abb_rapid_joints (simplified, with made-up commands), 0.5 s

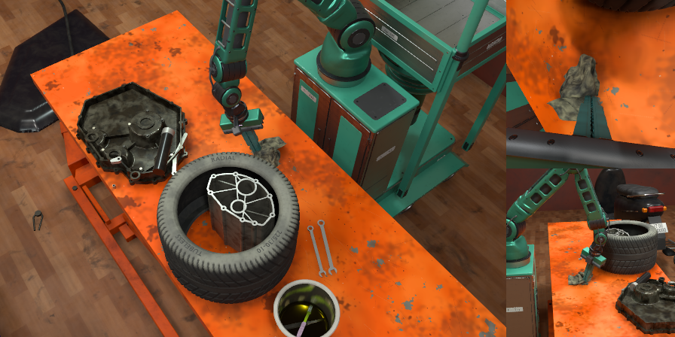R joints 19 40 16 129 0 27 -53, 629 -44 27, -26 21 -94, 70 -63 -33, 2. Camera 1283 807 1395, -35 -47 -81, -80 60 1
MoveAbsJ [19.1,39.8,16.2,129.2,-0.3,27.5,-53.2], v10, fine, tool0;
g_MoveTo 2.3;

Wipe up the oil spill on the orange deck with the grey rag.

MoveAbsJ [22.1,27.9,16.2,125.6,-3.0,42.2,-53.1], v300, fine, tool0;
g_MoveTo 0.0;
